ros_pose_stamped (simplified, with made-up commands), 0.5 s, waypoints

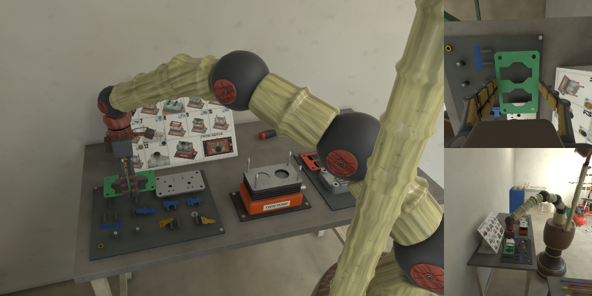R 568 574 870, 1 1 -100, 99 12 1, 95. Base. Camera -275 417 1582, 80 -12 -59, -15 -99 0
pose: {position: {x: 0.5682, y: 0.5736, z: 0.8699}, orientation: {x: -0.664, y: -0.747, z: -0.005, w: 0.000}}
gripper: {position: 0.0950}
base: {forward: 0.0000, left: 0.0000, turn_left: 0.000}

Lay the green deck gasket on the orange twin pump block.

pose: {position: {x: 0.5357, y: 0.3952, z: 0.9442}, orientation: {x: -0.664, y: -0.747, z: -0.001, w: 0.000}}
gripper: {position: 0.0904}
base: {forward: 0.0001, left: -0.0001, turn_left: 0.000}
